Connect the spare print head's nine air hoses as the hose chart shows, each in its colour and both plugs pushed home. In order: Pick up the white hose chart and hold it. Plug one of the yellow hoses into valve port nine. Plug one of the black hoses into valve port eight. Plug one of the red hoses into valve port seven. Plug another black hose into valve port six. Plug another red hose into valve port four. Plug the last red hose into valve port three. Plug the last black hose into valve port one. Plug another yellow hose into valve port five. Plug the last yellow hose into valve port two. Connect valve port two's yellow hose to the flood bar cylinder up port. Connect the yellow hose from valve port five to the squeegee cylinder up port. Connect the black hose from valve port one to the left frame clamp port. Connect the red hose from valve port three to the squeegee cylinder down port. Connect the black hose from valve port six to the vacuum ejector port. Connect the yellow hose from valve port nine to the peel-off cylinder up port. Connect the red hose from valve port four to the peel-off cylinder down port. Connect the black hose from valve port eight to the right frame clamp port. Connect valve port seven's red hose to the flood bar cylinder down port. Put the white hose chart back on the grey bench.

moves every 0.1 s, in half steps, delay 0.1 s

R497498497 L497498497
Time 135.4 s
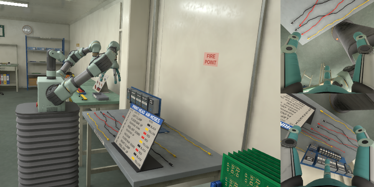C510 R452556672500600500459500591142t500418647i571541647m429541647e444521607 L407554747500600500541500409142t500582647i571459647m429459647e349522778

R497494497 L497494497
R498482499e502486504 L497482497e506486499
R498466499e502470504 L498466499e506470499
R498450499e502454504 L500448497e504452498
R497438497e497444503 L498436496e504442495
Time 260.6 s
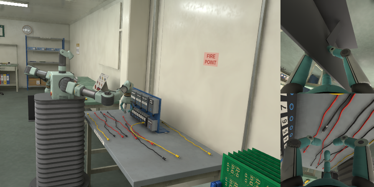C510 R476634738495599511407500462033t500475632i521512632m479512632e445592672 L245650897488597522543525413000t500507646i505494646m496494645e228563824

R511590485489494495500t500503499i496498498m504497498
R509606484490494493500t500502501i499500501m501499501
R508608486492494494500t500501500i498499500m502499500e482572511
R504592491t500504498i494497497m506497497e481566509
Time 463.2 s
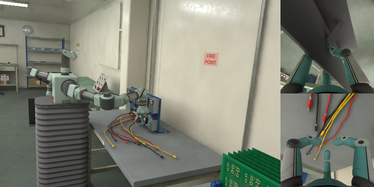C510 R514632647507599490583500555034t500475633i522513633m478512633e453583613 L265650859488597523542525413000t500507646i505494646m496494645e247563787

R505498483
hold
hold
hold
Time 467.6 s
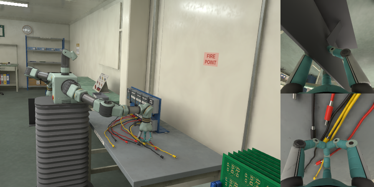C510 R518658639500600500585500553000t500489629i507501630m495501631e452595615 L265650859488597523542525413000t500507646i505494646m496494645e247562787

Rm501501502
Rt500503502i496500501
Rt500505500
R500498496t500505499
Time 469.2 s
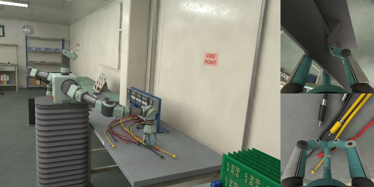C510 R526661629505600494578500562000t500492634i506503634m494503634e455596620 L265650859488597523542525413000t500507646i505494646m496494645e247563787

R518514513500500491500t500505496i494496494m507495494
R526506520500500489500t500507495i490494492m511493491
R530504526499500487500t500508494i489494491m512493490
R534504528499500487500
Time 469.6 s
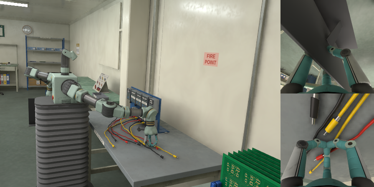C510 R530662632510599494578496562000t500492633i506502633m494502633e456598622 L264650859488597523542525413000t500507646i505494646m496494645e247562787

R533500525499500487500
R526490520500500489500m512494491
R515476515
R500452509500502496500
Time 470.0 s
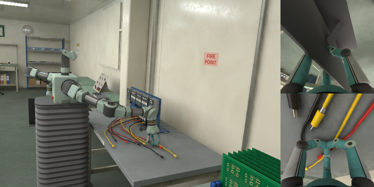C510 R535661636516598493578491562000t500492633i506502633m495502633e457598624 L265650859488597523542525413000t500507646i505494646m496494645e247563787

R482434505500504500500t500506495i490496493m510495492
R464428508498506504500t500498498i499501497m502500496
R450428513499508508500t500488501i510507499m490507498
R444430517499510508500t500484501i515510501m484510500
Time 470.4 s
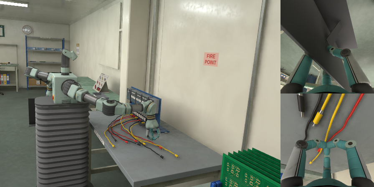C510 R531649639515598492580492560003t500488632i508504631m493503632e456593619 L264650859488597523542525413000t500507646i505494646m496494645e247563787

R444432517498510510500
R444432519498510510500t500493499i509505501
R444434519500510511500t500498499
R448440514500508509500
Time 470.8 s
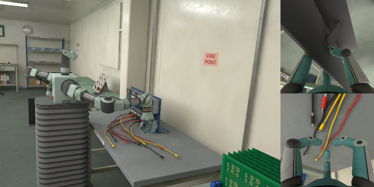C510 R522639642511599490583496556032t500475633i521512633m479512633e454589615 L265650859488597523542525413000t500507646i505494646m496494645e247563787

R458452512499506506500
R476470505500504504500
R488486501
hold
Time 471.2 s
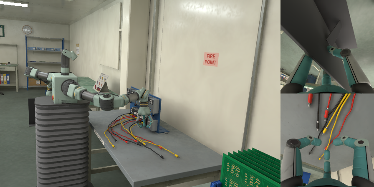C510 R516632644507599490585499553034t500475632i522512633m479512633e453584613 L264650859488597523542525413000t500507646i505494646m496494645e247562787

hold
hold
R503516493501500507500
R506538485503500512500
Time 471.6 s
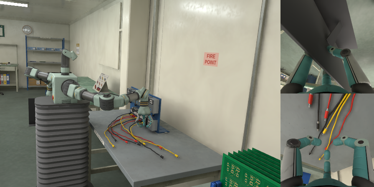C510 R516632644506599490585500552034t500475632i522512633m478512633e453584613 L265650859488597523542525413000t500507646i505494646m496494645e247562787

R512568479504500521500
R515588472507502525500
R514600473507502525500
R511602476504502519500
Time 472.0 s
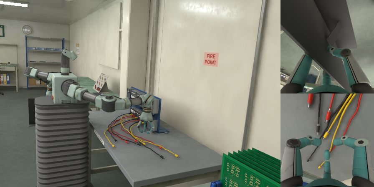C510 R517644641494600493585509552034t500475632i522512633m478512633e456587617 L265650859488597523542525413000t500507646i505494646m496494645e247562787

R505590485503500512500
R502570490
R501550494500500500500
R499538497
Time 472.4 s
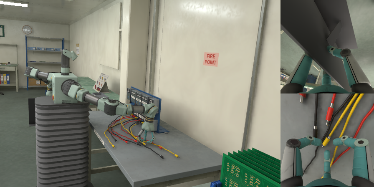C510 R518658639486599495584515552034t500475632i522512633m478512633e458594625 L265650859488597523542525413000t500507646i505494646m496494645e247563787

R499524497
hold
hold
Rt500505501i497499501m504498500
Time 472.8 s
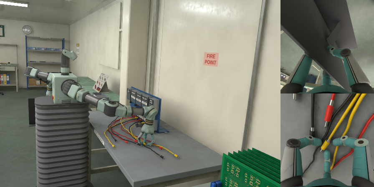C510 R518662639487599494584514552033t500475632i522512632m479512633e458597626 L264650859488597523542525413000t500507646i505494646m496494645e247563787

Ri496498501m505498500
Rt500505500m505498500
Rt500504500i495498500m505497500
Rt500503500i495498500m505497500
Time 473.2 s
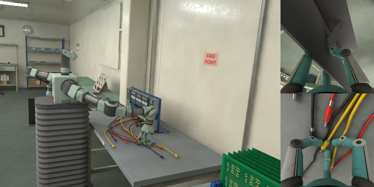C510 R518662639487599494584514552023t500481633i518510633m484510633e458597626 L264650859488597522542525413000t500507646i505494646m496494645e247562787

Rt500503500i495498500m505497500
Rt500504500i495498500m500500499
Rt500502500i495498500
Rt500501499i499499499m502498499
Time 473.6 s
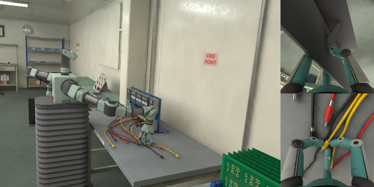C510 R518662639487599494584514552017t500483633i514508633m486509633e458597626 L264650859488597523542525413000t500507646i505494646m496494645e247562787

Rt500502498i496498497m506496498
Rt500504497i495497496m508495496
R500502496
R500500496
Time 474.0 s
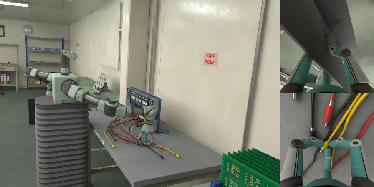C510 R518662639487599494584514552013t500482632i512507631m491507631e458597626 L265650859488597523542525413000t500507646i505494646m496494645e247562787

R500494496m503497498
R500488496
R500480496t500504498
R500476496
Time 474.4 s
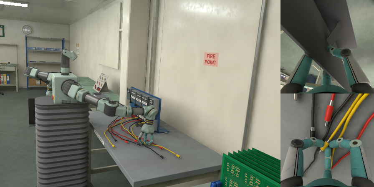C510 R518661639487599494584514552012t500483632i512508631m492507631e458597625 L265650859488597523542525413000t500507646i505494646m496494645e247562787

R499474497
R499476497
R499484497
hold
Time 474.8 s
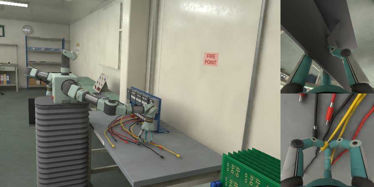C510 R518657639487599494584514552012t500483632i512508631m492507631e458595624 L265650859488597523542525413000t500507646i505494646m496494645e247563787

hold
hold
R499498497
R501498498
R512494507504496495500
